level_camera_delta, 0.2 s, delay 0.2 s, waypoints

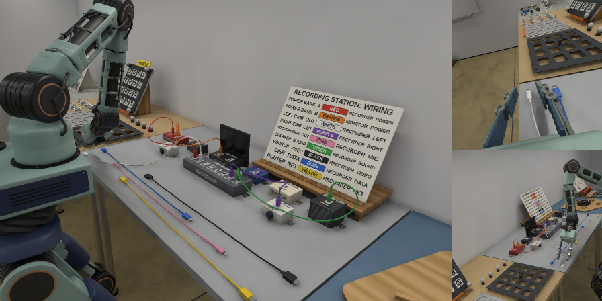R -560 473 1225, -57 56 60, 71 -2 70, 47. Base. Camera 533, 1 37 93, 100 -3 0

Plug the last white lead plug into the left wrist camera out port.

R494531504500500500469 B500500500
